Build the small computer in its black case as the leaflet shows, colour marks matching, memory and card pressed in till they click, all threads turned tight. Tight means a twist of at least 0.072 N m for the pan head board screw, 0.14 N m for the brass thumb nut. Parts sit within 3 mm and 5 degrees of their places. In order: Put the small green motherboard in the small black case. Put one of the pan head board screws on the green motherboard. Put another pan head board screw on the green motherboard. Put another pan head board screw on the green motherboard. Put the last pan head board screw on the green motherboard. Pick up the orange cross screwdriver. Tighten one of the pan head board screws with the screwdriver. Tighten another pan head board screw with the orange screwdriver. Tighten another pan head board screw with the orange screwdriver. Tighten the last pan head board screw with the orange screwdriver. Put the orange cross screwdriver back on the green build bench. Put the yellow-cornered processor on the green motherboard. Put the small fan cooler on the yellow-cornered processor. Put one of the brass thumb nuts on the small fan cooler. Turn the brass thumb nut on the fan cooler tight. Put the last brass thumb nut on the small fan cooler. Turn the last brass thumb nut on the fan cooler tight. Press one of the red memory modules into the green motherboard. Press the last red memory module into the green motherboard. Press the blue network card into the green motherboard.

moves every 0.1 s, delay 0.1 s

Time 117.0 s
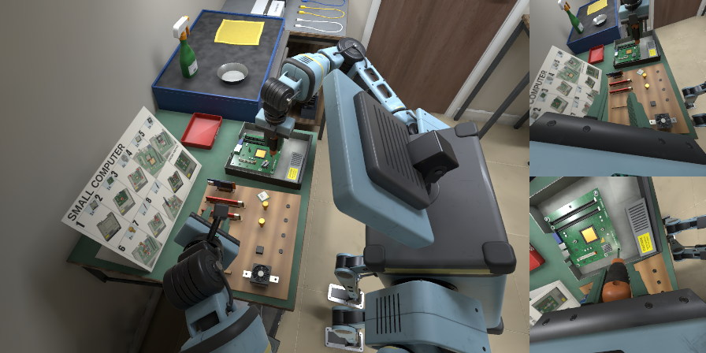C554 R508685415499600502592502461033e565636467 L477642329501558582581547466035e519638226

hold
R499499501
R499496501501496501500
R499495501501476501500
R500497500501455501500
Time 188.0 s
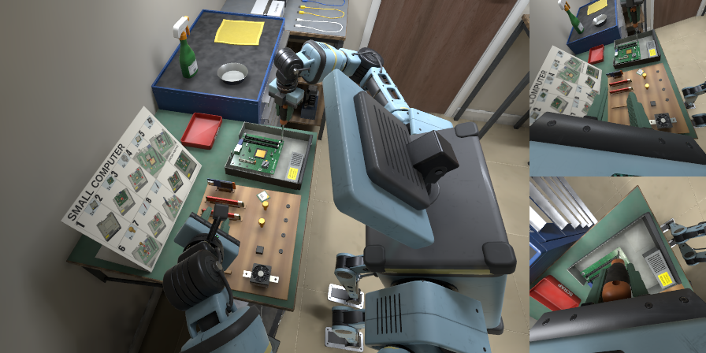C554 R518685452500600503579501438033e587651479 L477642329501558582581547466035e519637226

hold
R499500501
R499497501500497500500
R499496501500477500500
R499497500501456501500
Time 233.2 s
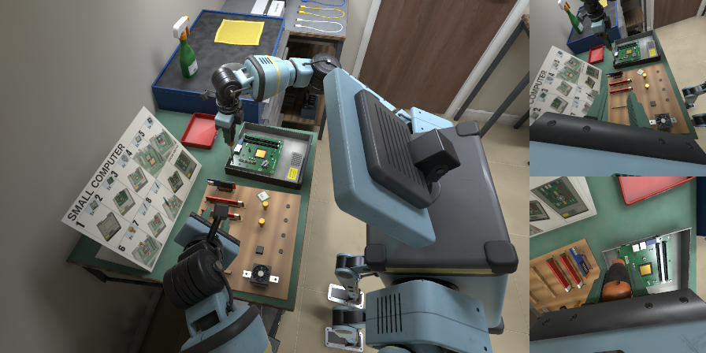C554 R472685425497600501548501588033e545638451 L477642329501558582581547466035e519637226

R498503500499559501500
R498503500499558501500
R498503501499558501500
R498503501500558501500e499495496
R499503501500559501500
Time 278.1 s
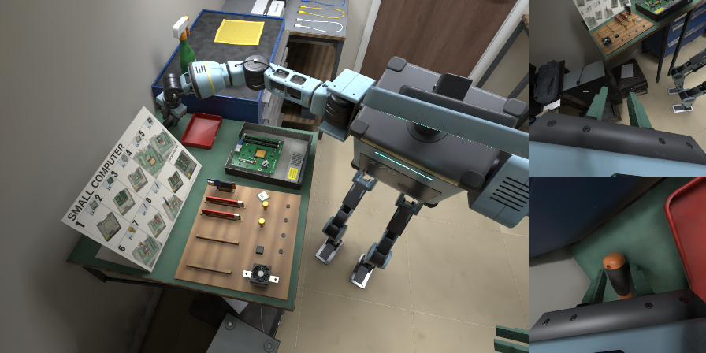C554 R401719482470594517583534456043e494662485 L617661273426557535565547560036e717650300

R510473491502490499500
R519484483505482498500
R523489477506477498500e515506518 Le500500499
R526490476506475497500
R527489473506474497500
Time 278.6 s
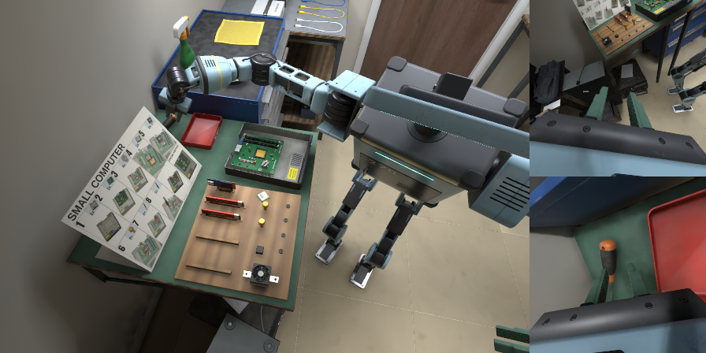C554 R411709472468594513593534488034e500663493 L617661273426557535565547560036e717650299

R529487471507472498500
R529486469507471499500
R529486468507471500500
R528486467507472500500e507502508
R526487466506473501500e504504504
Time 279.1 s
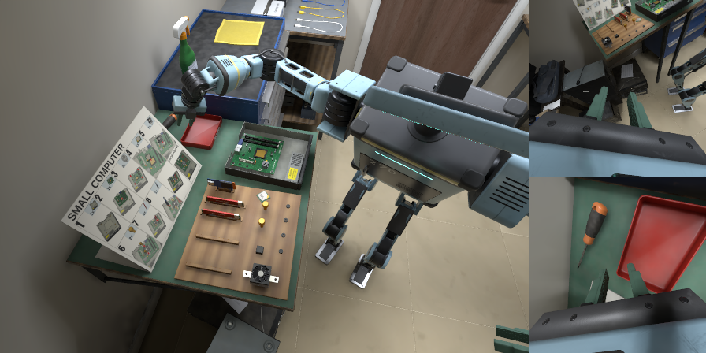C554 R427701456463592508586531541034e506663499 L617661273426557535565547560036e717650299

R525487465506473502500
R525487464506473502500
R524487463506474503500
R523487461505474504500
R523487458505473505500e493500495
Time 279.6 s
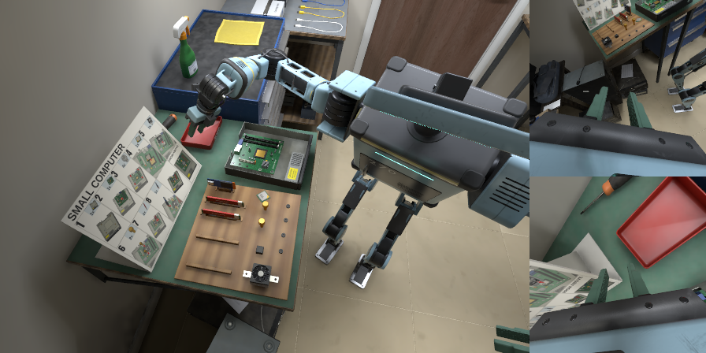C554 R440694436456590497552528581034e507663499 L617661273426557535565547560036e717650299

R524487456506472506500e491501492
R524486454506471507500
R525486454506471507500
R525487454506472507500
R524488454506472508500
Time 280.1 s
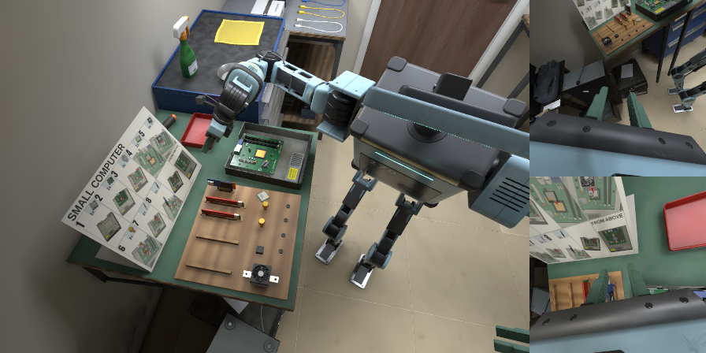C554 R454687411450585482499521598034e500661493 L617661273426557535565547560036e717650299

R525488454506471509500
R526487454506471509500
R526487455506472509500
R525489459506475508500
R521491468505480506500
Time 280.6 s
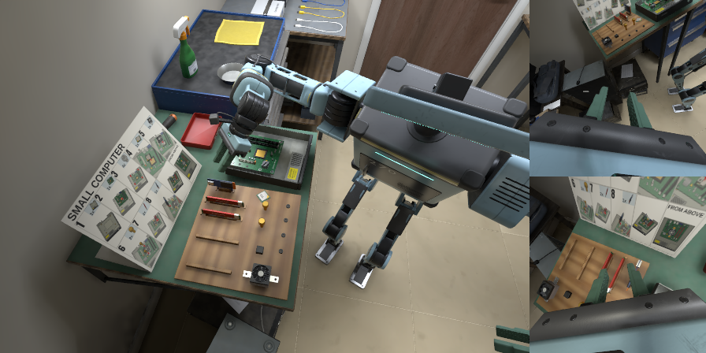C554 R468680387451580465448505585034e491658480 L617661273426557535565547560036e717650299

R515494478504486504500
R507497489502493502500
R502499497500498501500
R500500500
hold
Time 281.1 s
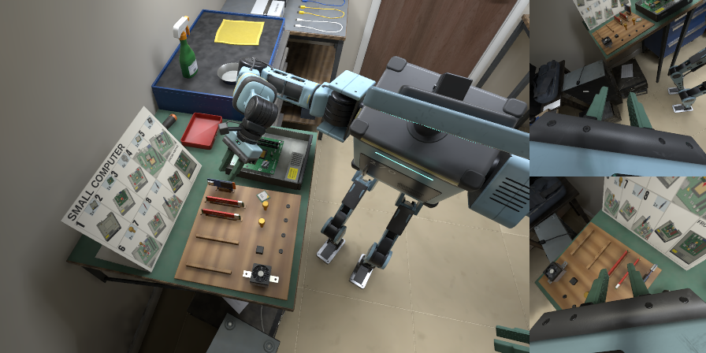C554 R472678381452579461437500577034e488657476 L617661273426557535565547560036e717650299

hold
B501502495
B504506488
B506510479
B509514470
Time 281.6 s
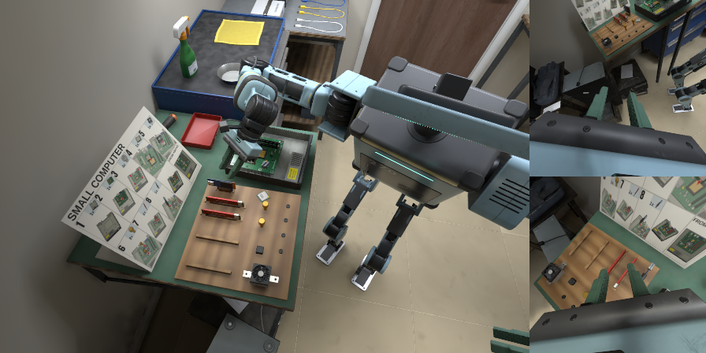C554 R472678384451579463439500579034e492657478 L613661272427557538567547558036e714650294

B511518461
B513521454
B516524447
B518527440
B520529435
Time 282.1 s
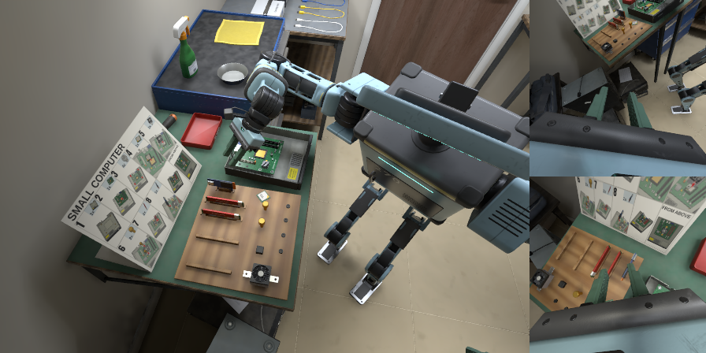C554 R474678399445579472455500589034e510657488 L592661262435557550576547545036e695650266

B521531429
B523533425
B524534422
B524535421
B525536419
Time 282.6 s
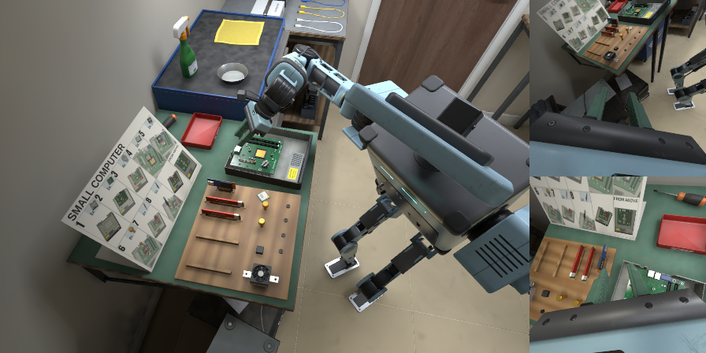C554 R481678421439579489482500598034e541657496 L556661257452557567586547521036e656650231

B525536418
B525536418
B524535421
B523534424
B523533427
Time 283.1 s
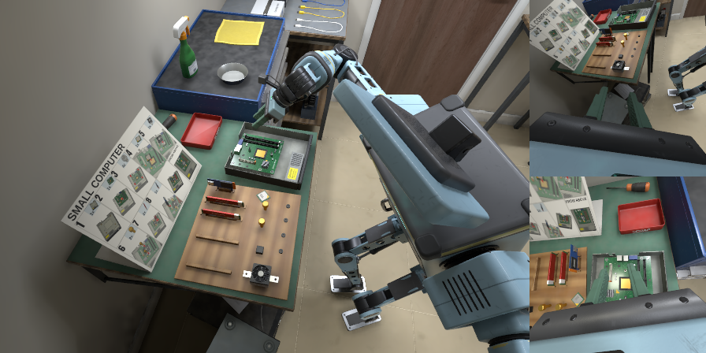C554 R496678441439579508512500599034e576657494 L517661262475557578588547494036e605650207

B521531431
B519528436
B517525442
B515522450
B512520457
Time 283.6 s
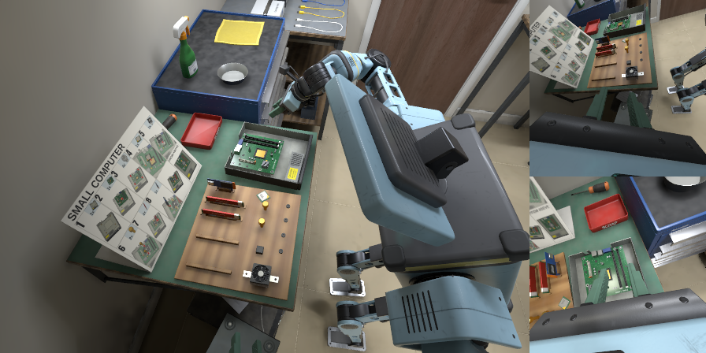C554 R511678453442579522535500594034e601657486 L490661274494557582585547474036e562650200

B510517465
B508512473
B505508481
B503504490
hold
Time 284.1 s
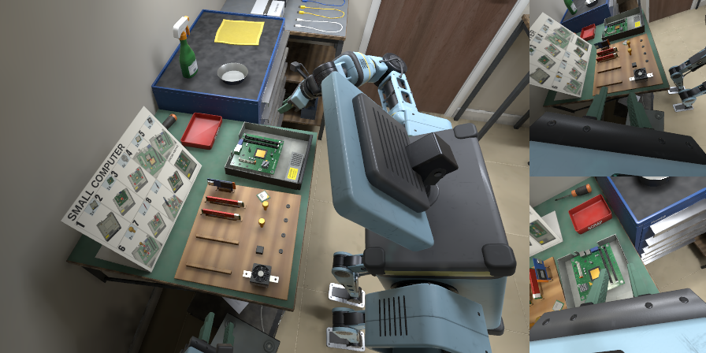C554 R517678456445579527544500590034e610657481 L480661280501557582582547466036e545650200

hold
hold
hold
hold
R497505489501496496500
R494511476503492491500
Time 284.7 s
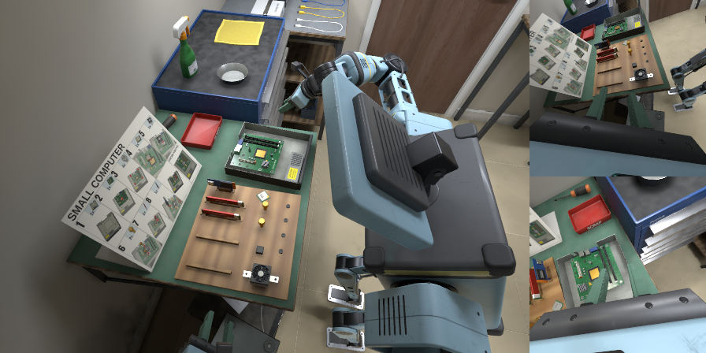C554 R517678456445579527543500590034e608657481 L480661280501557582582547466036e545650200

R490517465504487487500
R488521458503484485500
R487523454503482484500
R487522452503481484500e447495489
R488522452502481484500
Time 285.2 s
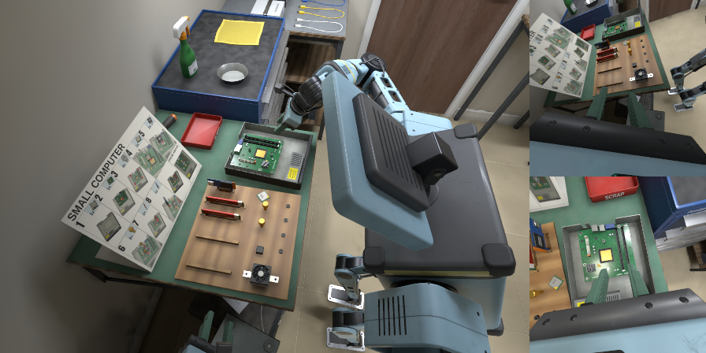C554 R511689435461590519514486598034e582655478 L480661280501557582582547466036e545650200

R488521453501481484500
R488522453499480485500
R488521453498480486500
R488521453498479486500e457503473
R488522453497479487500
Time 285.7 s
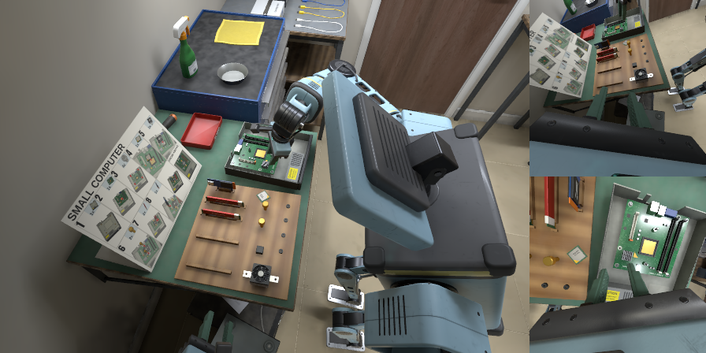C554 R505700409483598508473487595034e556656465 L480661280501557582582547466036e545650200

R488522456496481488500
R490524462496483490500
R494525475497489494500
R498522489498495498500
R499512498
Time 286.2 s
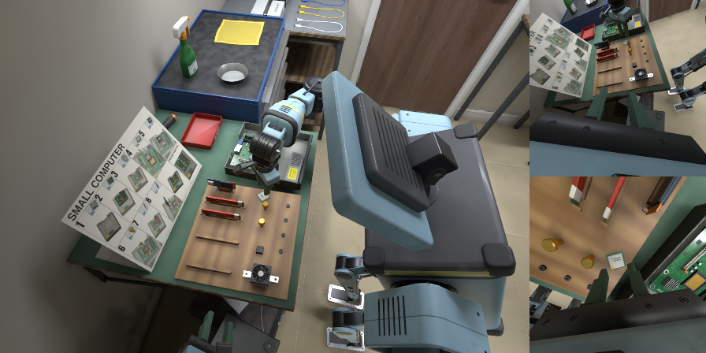C554 R501713390500600500446500584034e544663453 L480661280501557582582547466036e545650200

R500503500500500500500
hold
hold
R500500500
hold
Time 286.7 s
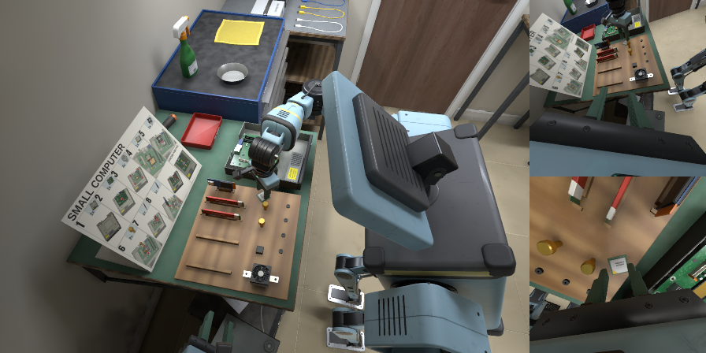C554 R501715389500600500445500584034e543663453 L480661280501557582582547466036e545650200

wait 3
R500506502
R501512503500499500500
R501514502
R500513501
R500510500
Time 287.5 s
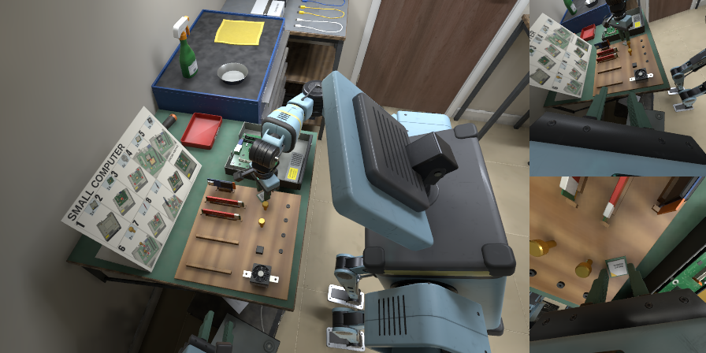C554 R501720390500600500444500583034e544666454 L480661280501557582582547466036e545650200

R500506500
R500503500
R500503500500500500491
hold
hold
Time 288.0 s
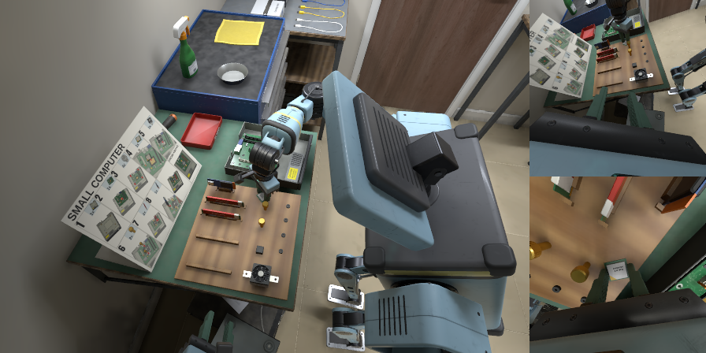C554 R501721390500600500444500583030e544667454 L480661280501557582582547466036e545650200

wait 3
R500498500
R500491501
R500478503500501500500
R500468508500504500500
R498470523500512500500
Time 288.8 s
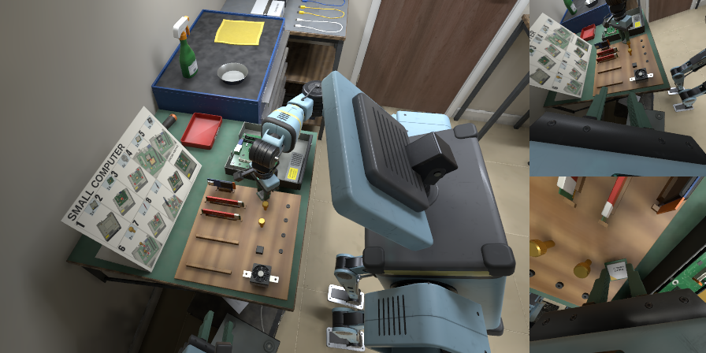C554 R501715391500600500445500584030e545663455 L480661280501557582582547466036e545650200

R498478539500521500500e520486519
R498489549500525500500
R497497552500527500500
R497502553500527499500
R497502553500527500500
